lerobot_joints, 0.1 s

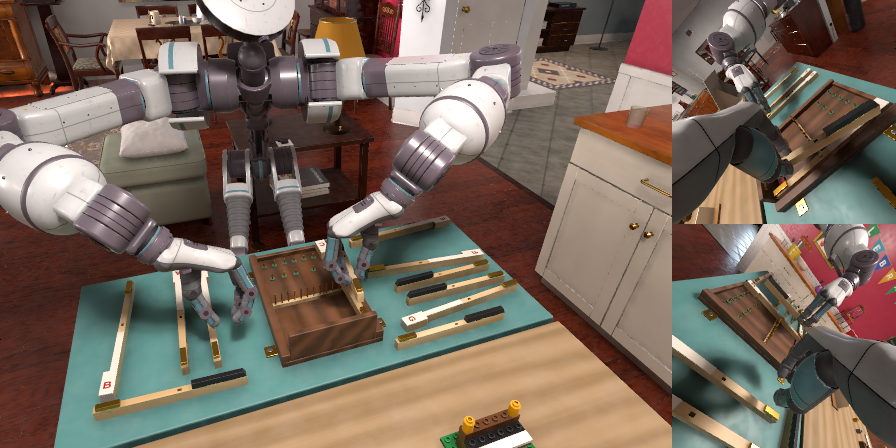R joints 127 46 -92 94 121 -53 -69, 795 -94 78, 25 14 -96, -18 98 10, 20, tips 21 37 154, 30 78 155, 6 78 155. L joints 144 51 -111 100 126 -50 -56, 750 150 107, 13 -3 -99, -3 100 -3, 7, tips 21 -44 155, 30 -71 157, 5 -72 155. Torso joints 287. Base. Camera 1414 -12 651, -83 16 -54, 18 98 1
{"right_j1.pos": 126.6, "right_j2.pos": 46.4, "right_j3.pos": -92.1, "right_j4.pos": 93.5, "right_j5.pos": 121.2, "right_j6.pos": -53.4, "right_j7.pos": -69.0, "right_grip.pos": 17, "right_thumb_x.pos": 21.0, "right_thumb_y.pos": 37.5, "right_thumb_z.pos": 153.6, "right_index_x.pos": 29.9, "right_index_y.pos": 78.4, "right_index_z.pos": 154.8, "right_middle_x.pos": 5.9, "right_middle_y.pos": 78.2, "right_middle_z.pos": 154.5, "left_j1.pos": 144.0, "left_j2.pos": 51.3, "left_j3.pos": -110.7, "left_j4.pos": 100.3, "left_j5.pos": 126.5, "left_j6.pos": -50.4, "left_j7.pos": -55.5, "left_grip.pos": 6, "left_thumb_x.pos": 21.2, "left_thumb_y.pos": -44.4, "left_thumb_z.pos": 154.6, "left_index_x.pos": 29.8, "left_index_y.pos": -71.0, "left_index_z.pos": 156.6, "left_middle_x.pos": 5.0, "left_middle_y.pos": -71.8, "left_middle_z.pos": 155.1, "t1.pos": 286.9, "forward.pos": 0.0, "left.pos": 0.0, "turn_left.pos": 0.0}

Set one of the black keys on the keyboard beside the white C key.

{"right_j1.pos": 125.0, "right_j2.pos": 48.0, "right_j3.pos": -91.2, "right_j4.pos": 92.4, "right_j5.pos": 123.3, "right_j6.pos": -54.4, "right_j7.pos": -72.9, "right_grip.pos": 17, "right_thumb_x.pos": 20.9, "right_thumb_y.pos": 37.7, "right_thumb_z.pos": 153.5, "right_index_x.pos": 29.9, "right_index_y.pos": 78.8, "right_index_z.pos": 154.9, "right_middle_x.pos": 5.8, "right_middle_y.pos": 78.1, "right_middle_z.pos": 154.6, "left_j1.pos": 144.8, "left_j2.pos": 50.2, "left_j3.pos": -112.7, "left_j4.pos": 99.7, "left_j5.pos": 125.4, "left_j6.pos": -47.1, "left_j7.pos": -50.0, "left_grip.pos": 0, "left_thumb_x.pos": 21.9, "left_thumb_y.pos": -65.0, "left_thumb_z.pos": 147.7, "left_index_x.pos": 29.2, "left_index_y.pos": -56.4, "left_index_z.pos": 151.7, "left_middle_x.pos": 5.7, "left_middle_y.pos": -64.4, "left_middle_z.pos": 151.6, "t1.pos": 287.8, "forward.pos": -0.1, "left.pos": 0.0, "turn_left.pos": 0.0}
